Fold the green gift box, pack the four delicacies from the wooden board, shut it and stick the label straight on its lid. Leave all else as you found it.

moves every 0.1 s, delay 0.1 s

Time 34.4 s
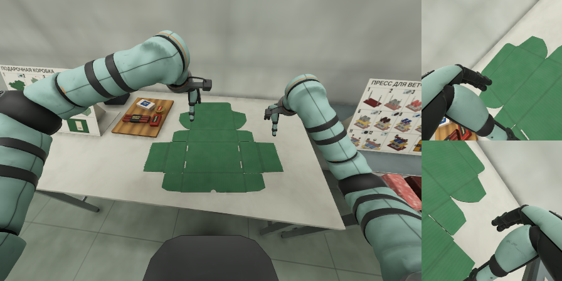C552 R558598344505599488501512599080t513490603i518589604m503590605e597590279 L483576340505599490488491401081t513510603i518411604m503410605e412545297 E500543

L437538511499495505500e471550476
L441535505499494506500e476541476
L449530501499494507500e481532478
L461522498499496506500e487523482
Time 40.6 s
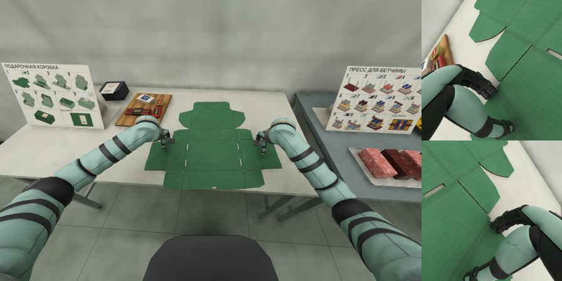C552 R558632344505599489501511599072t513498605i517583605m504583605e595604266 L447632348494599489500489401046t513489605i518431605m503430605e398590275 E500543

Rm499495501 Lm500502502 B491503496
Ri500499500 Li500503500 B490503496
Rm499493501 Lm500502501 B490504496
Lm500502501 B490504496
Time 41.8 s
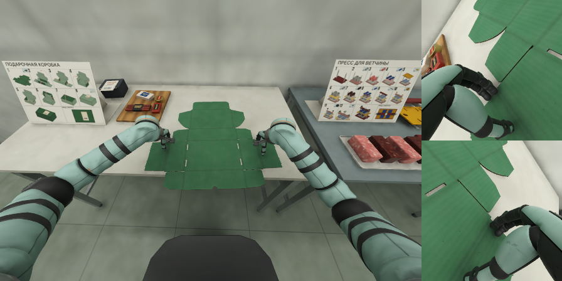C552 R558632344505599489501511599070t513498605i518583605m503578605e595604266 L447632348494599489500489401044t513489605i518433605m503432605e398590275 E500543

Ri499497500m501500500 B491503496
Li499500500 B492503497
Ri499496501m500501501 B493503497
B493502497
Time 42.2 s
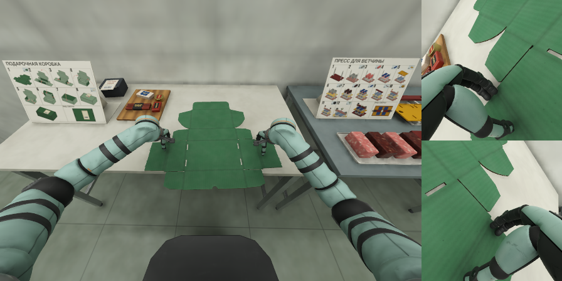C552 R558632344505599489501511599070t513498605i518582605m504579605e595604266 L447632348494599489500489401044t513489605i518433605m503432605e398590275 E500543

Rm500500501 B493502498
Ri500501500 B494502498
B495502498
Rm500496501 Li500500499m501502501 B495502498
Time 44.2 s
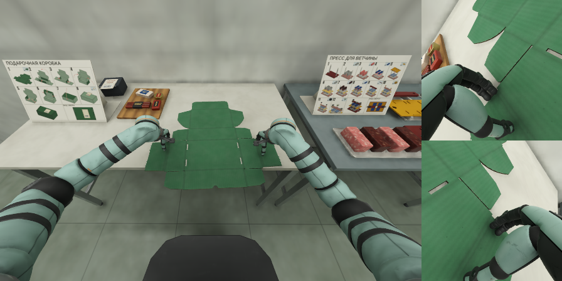C552 R558632344505599489501511599070t513498605i518581605m504579605e595604266 L447632348494599489500489401044t513489605i518432605m503433605e398590275 E500543

R500484502m500502500 L500484500
R499491515499497500500i500501501m500499500 L499493505499497500500m500499500
R498501528499495500500 L498506509498495499500
R499506521m500499500 L499510506
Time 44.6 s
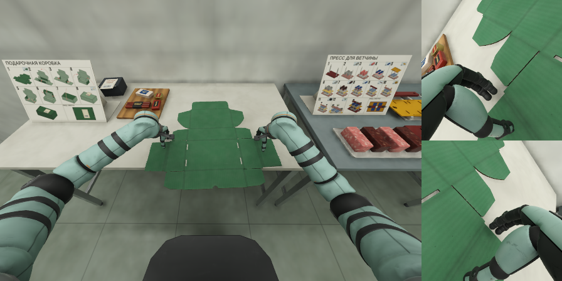C552 R557629349506599488498512599071t513498605i518581606m504582606e595602269 L447630350495599488503488401044t513489605i518433605m504432606e398589276 E500543

R499507506 L500508500
R500506497 L500504493
R500504494 L500501490
R500503493 L500501493
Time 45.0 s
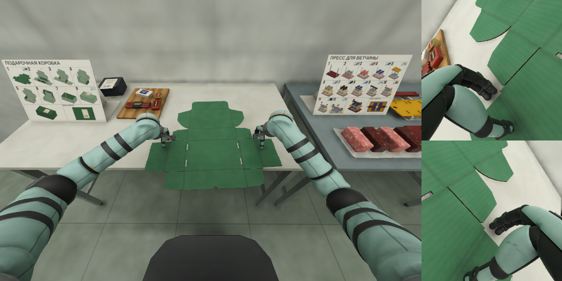C552 R557632352506599488496512599070t513498605i518581606m504581606e593601272 L446632349495599488505488401044t513489605i518432605m504432606e399590276 E500543

R500501493 L500501497
R500500492i500499499 L500501496500501500500
R500500492500501500500m500499500 L500501493500502500500
R500500491 L500500491499503500500i500502500
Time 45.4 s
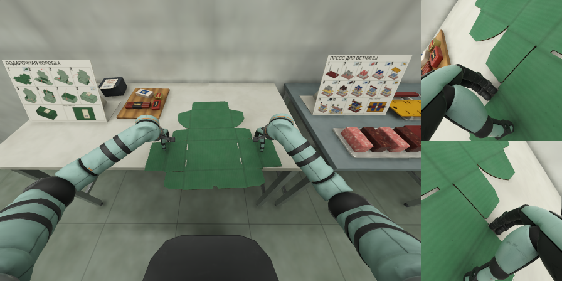C552 R557632349506599489497512599071t513498605i518581605m504582605e594602269 L447633348495599489504489401045t513489605i518431605m504432606e398591275 E500543

R500500491499501500500m500498500 L500500491499503500500
R500499491499501500500 Li500503500
R500499491499501500500m500498500
R500499492500502500500
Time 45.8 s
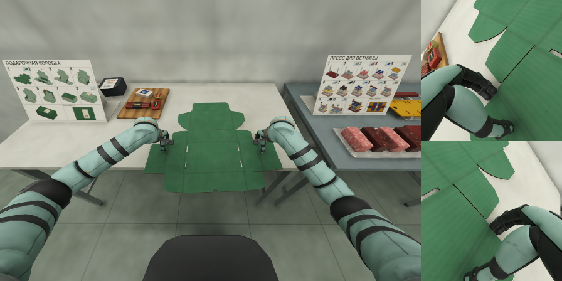C552 R557632346506599488498512599070t513498605i518581605m504581605e595604267 L447633346495599488501488401045t513489605i518432605m504432606e397591273 E500543

R500499492 L500500498
R500499492499501500500
R498497491500501500500i500500501 L499499499500500499500t500498500i500503500m500502500
R484488489505501501500 L497492507502499494500t501492499i500505499m500503499
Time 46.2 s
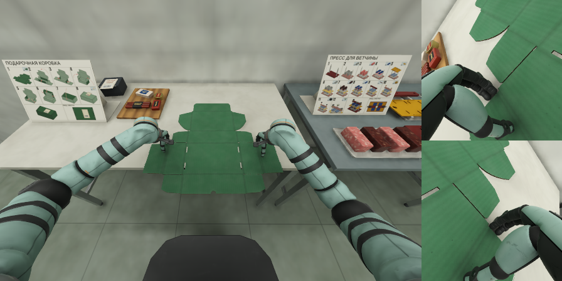C552 R557632342505599488500512599070t513498605i518581605m504580605e595605265 L447633345495599488501488401044t513489605i517432605m504432606e397591273 E500543

R469479487511500501500 L495484514504498487500t501482497i500511499m500507499
R458480482515499502500m500501500 L493484517505497483500t502471492i500518496m500511497
R453485478517499502500 L492488516506496482500t499502501i500500501m500501501
R452488478517500502500 L493491516507496481500t499510502i500495501m500500501
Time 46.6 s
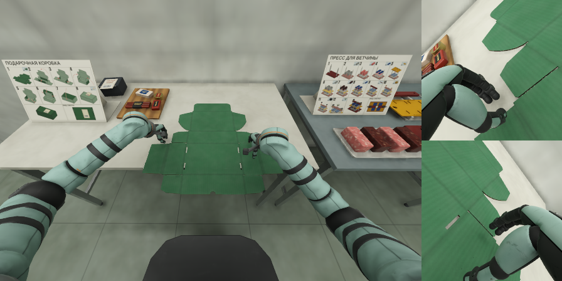C552 R543626336503600506500494600070t513498605i518581606m504580605e592609262 L445628352515599494502494400011t514468601i518447603m504441604e394590272 E500543

R451491478516500502500 L493492516507496481500t499512504i500495502m500500502
R451498478511499502500i500500499e474513494 L493492516507496481500t500504501m500503500
R453505479507499501500e473510497 L494493517507496481500t500498500i500502500
R460511482e474508497 L496496517506496482500t500495499i500502499
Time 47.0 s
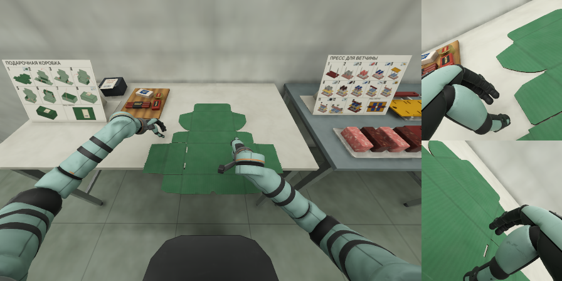C552 R521623328501597526500474597070t513498605i518580605m504581605e581616258 L443624360543590505508502400027t513480605i518441605m504441605e393592268 E500543

R469514486e479506497 L498498517506496482500t501487497i500507498m500504499
R483512492500500501500 L501502518507496482500t500497500i500504500m500505500
R495509497 L504506518507495482500t501494498i500504499m500503499
R501507499 L507508519506495482500t499504501i500498501m500501500
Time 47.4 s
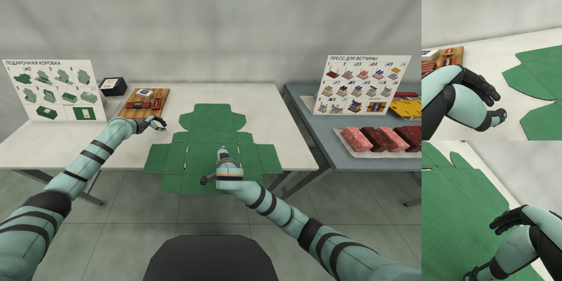C552 R510629323500596528500472596070t513498605i518581605m504581605e573619256 L443624369566574516515508401014t513472603i518446605m504445605e397596267 E500543

R502506499 L508509519506496483500t500500501i500502501m500504500
R501505499 L507510520506496483500m500503501
L507510519506496484500t500498501i500504500m500504500
L506505511504498490500t500497499i500503499m500501500
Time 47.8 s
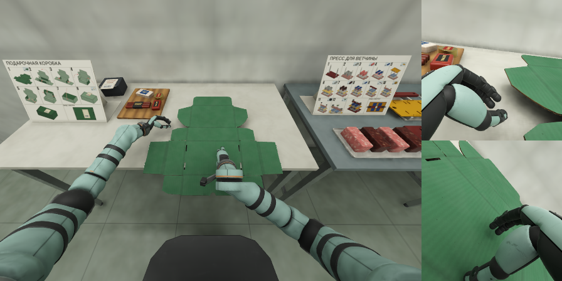C552 R510631323500596527500473596070t513499605i518581605m504581605e573619256 L446628378581552526524511403012t513472604i518448605m504448605e407602271 E500543

Lt501484495i500511496m500505498
L501498499t500497499i500502499m500501499
Lt501487495i499508497m500505498
Lt499506502i500496502m500499501
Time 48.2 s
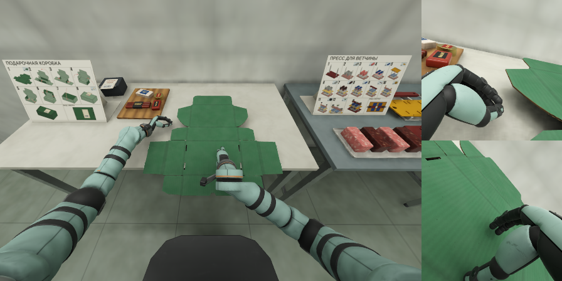C552 R510631323500596527500473596070t513498605i518581605m504581605e573619256 L447630380584547528525512404000t513465602i518454603m504452604e413603273 E500543

Rt500499499 Lt500501501i500499501m500499501
Lt500504502i501498501
L501497500t500505502i500499501m500499501
Rt500499500
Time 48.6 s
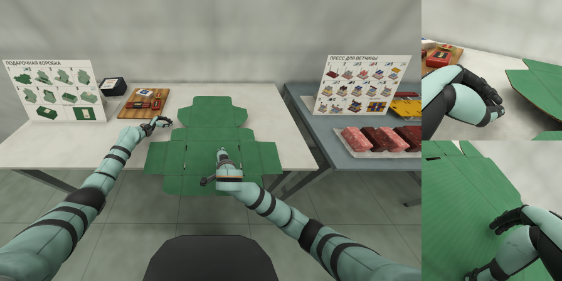C552 R510631323500596527500473596070t513498604i518581605m504581605e573619256 L447629380584547528525512404002t513467603i518452605m504451605e413603273 E500543

Lt500503501
hold
L501498499
hold
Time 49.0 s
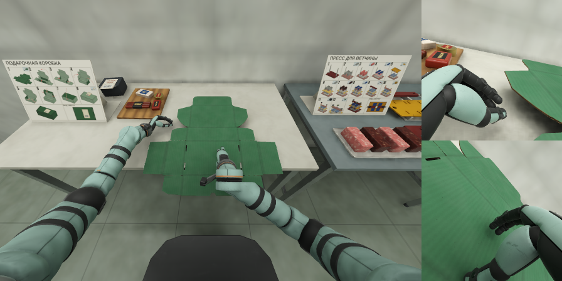C552 R510631323500596527500473596070t513498604i518581605m504581605e573619256 L447629380584547528525512404007t513470605i517451605m504451605e413603273 E500543

hold
R501502499
R501503499
Rt500499500
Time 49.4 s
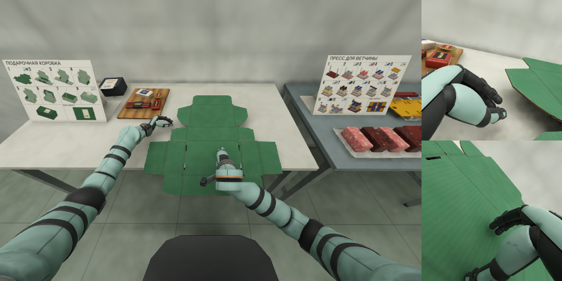C552 R510632323500596527500473596070t513498604i518581605m504581605e573619256 L447629380584547528525512404007t513470605i517451605m504451605e413603273 E500543

hold
Rt500498500
hold
Rt500498500 L508499499
L521499500
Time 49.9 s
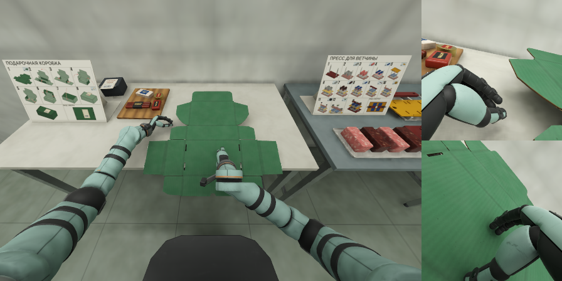C552 R510632323500596527500473596070t512498604i518581605m504581605e573619255 L447629380584547528525512404007t513470605i517451605m504451605e413603273 E500543

Rt500499500 L530499501
Rt501500501 L533500501
R501502501497500500500t501498500i500502500m500501500 L532500501500499500500
R500503502492500500500 L532500501
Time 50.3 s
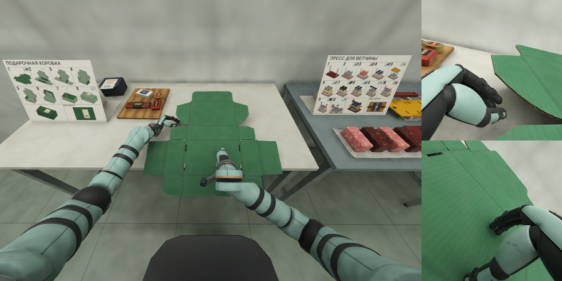C552 R510632323500596527500473596071t513497605i518581605m504581605e573619255 L458630381584547528525512404007t513470605i517451605m504451605e417604274 E500543

R500505503488500500500t501496499i500502500m500503500 L525499501
R499506504486499500500m500504500e488498509 L513498500
R499507504487499500500t501494499i500502501m500506501e490496512 L503493498505503498500
R499508503488500500500m501506501e494495512 L499484495516508493500i501499500
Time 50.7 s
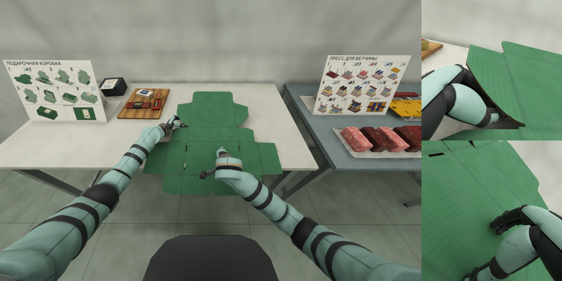C552 R509633324500599512500488599074t512496604i518583605m503582604e568619258 L468630382584547529526512404007t513470605i517452605m504451605e421604276 E500543

R499508503489500500500t502495499i500501500m502507501e497494513 L498476493524511490500
R500507502492499500500t502497499m502508501e500495509 L498471489530511491500
L499470485533510494500
R500508500t499502500m503510501 L499471481535508498500t503499500
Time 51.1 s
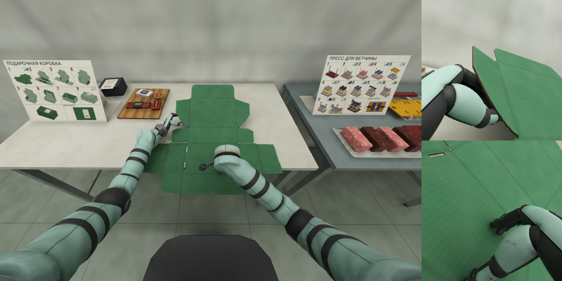C552 R509633326500600499500501600079t513491604i518584606m502581604e565617263 L467621379592527528516540410008t511471605i518451605m504451605e430608275 E500543

Rt499503501i500502499 L499474476535508503500
Rm504512501 L499480472532513510500t503499500
Ri500503498m504512501 L500487469529518516500
Ri500503498m504513501 L504492471523522522500i499501500
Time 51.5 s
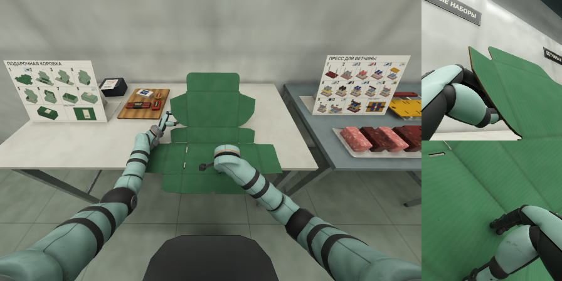C552 R509633326500600500500500600077t513493604i518583606m502582604e565617263 L467610369595518525501580440007t512470605i518450606m504451605e432608276 E500543

Ri500503497 L510495474518524526500
Rm503510501 L515496477515524528500t501500499
Ri500504497 L517497478513523529500
Ri500502500m502506501 L515500475512520528500
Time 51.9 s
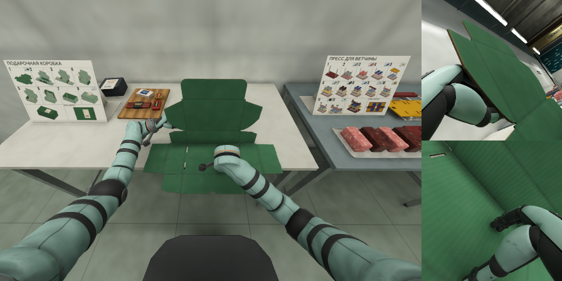C552 R509633326501600500500500600080t513494604i518585605m504588605e566617263 L470608358590543505461587469006t513470605i517451606m504451605e426602281 E500543

Ri500499502m501503501 L511504470512516525500t501501500e492504494
Rm500501502 L507506467512512521500i501501500
Rm500500502 L504508469511508518500t502502501i501499500m500499500
Rm500498502 L497510489506502510500t502502501
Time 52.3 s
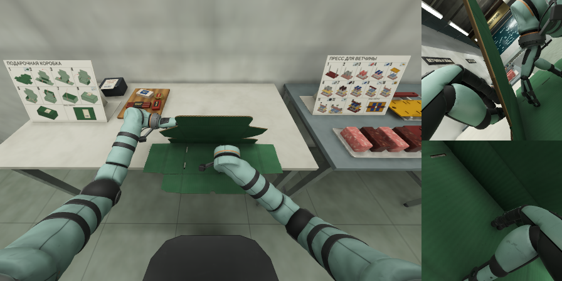C552 R509633326500600500500500600080t513494604i518586605m505592605e566617263 L474611344563578496422563503006t512470604i517451606m504451605e421603278 E500543

Rm500497502 L490510513500498502500t503504501i500498500
Rm499495502 L487510526497496498500t502504501m500499500
R502508501t500502500i500498500m499496501 L487510528497495498500i500499500
R504508501495495500500m499493500 L484514524498494499500t497507502i500499500
